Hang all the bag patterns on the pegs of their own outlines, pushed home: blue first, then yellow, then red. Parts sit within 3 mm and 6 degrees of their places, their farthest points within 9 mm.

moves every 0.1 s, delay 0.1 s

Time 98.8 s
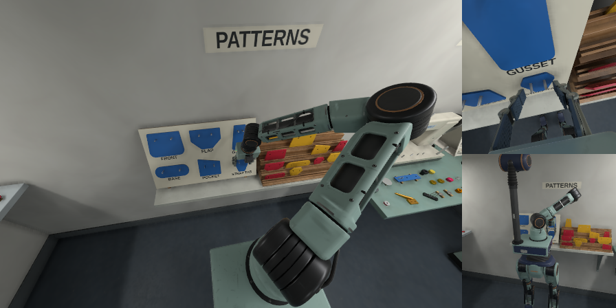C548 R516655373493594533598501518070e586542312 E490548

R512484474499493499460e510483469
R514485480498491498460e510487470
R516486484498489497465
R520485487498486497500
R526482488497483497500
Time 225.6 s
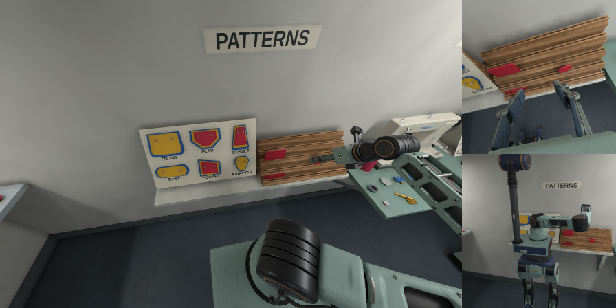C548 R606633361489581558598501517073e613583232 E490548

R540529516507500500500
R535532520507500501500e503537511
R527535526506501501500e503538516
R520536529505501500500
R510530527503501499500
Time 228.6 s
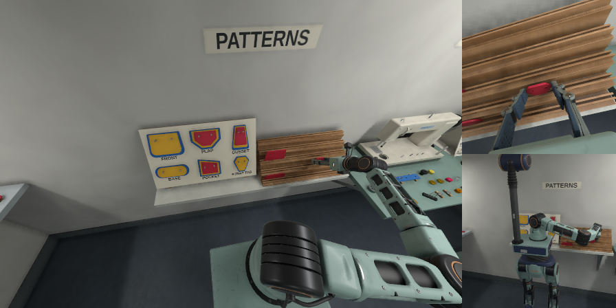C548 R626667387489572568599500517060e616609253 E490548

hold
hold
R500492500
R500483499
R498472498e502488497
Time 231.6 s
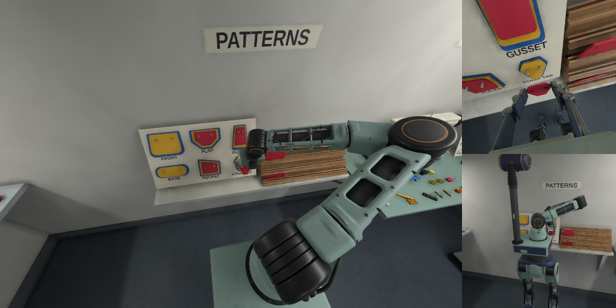C548 R516654368494593535599500517060e597560312 E490548

R498503508
R499501504
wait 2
R500500500
hold
R500501501
R500502504497501499500
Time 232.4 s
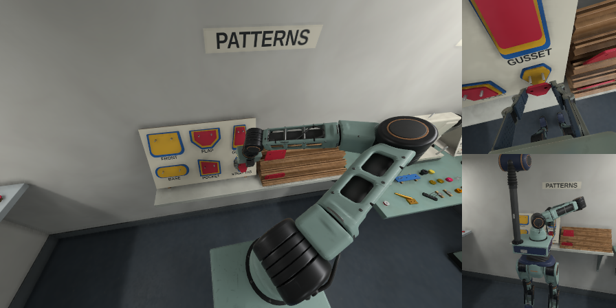C548 R515655371494593536599500517060e597562314 E490548

R499502507495502499500
R499502508496501499500
R499503506
R499503506
R498503508
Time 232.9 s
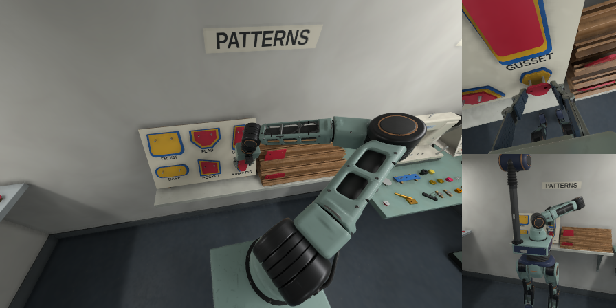C548 R515656374496595531599500515060e594562318 E490548

R498503507
R499502506
hold
hold
hold
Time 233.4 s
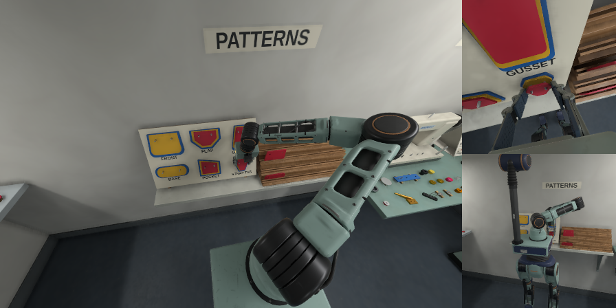C548 R514658377495595531599500516060e593563319 E490548

R500500500500500500510
R500500500500500500508
hold
hold
R501498496
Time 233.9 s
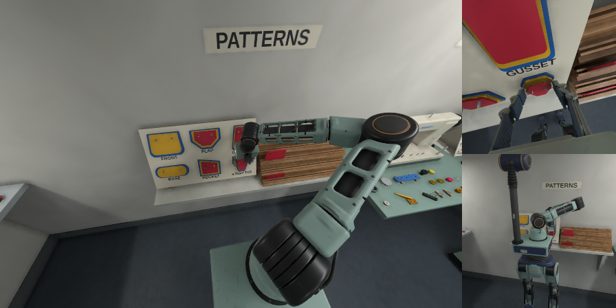C548 R514657377495595531599500516068e593563319 E490548

R502495489
R502493486e507497491
R501495491e505499494
R501499497
hold
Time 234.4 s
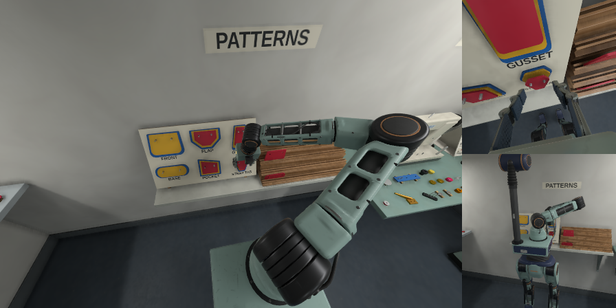C548 R515655373495595531599500516068e595561316 E490548

R500500500500500500477
hold
hold
hold
hold
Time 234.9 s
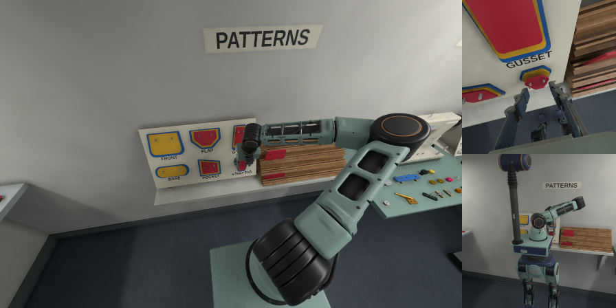C548 R515655373495595531599500515045e595561316 E490548

hold
R500501501
R499503505
R498505509
R498505512
R498505512
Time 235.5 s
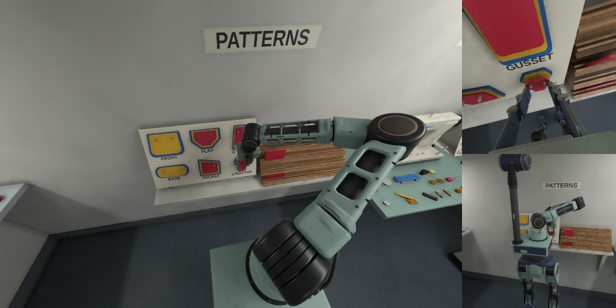C548 R515657375495595531599500515045e593562318 E490548

R498503509
R500502507
hold
hold
R501499500501501500540
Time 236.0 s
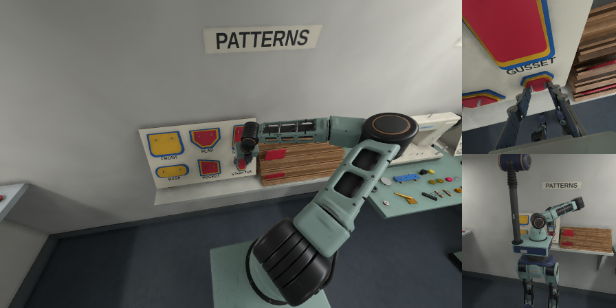C548 R514657377495595530599500516045e593563320 E490548

R502495492501501500540
R506489480502500500540e511492483
R512482470502500500540e517488472
R523475470504500501540e523484456
R531471477507500501540e527484442
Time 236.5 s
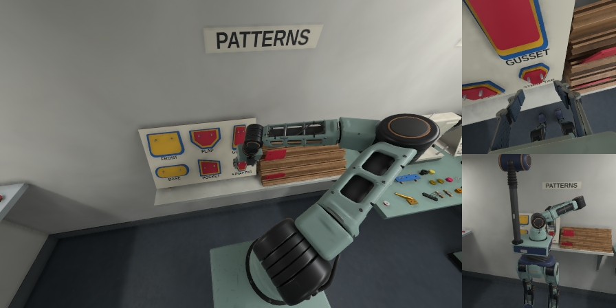C548 R518651367495594533599500515089e600557307 E490548

R541470487508500501527e528489432
R546472497509500502500e524499429
R549476504510500502500e521507428
R551481508511499502500e516514431
R551488512512499502500e513523438
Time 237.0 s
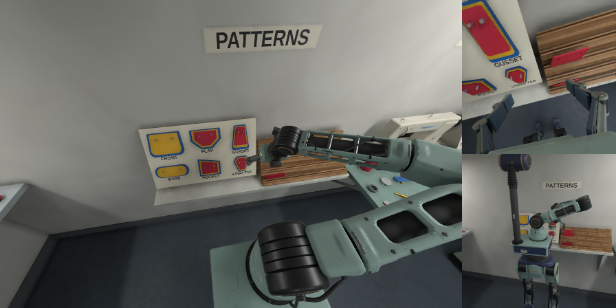C548 R542636364492587549599500516123e612558268 E490548

R548497516513500502500e510531450
R538509522514500502500
R525519526513500502500
R513524527508500501500
R504524525504501501500
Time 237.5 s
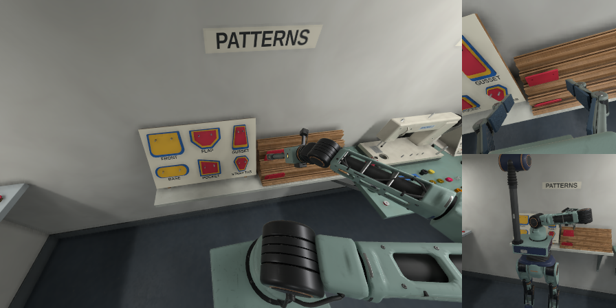C548 R563640375488573568599501517123e617576254 E490548

R499519519502501500500
R498512512
R498506506
R499504503
hold
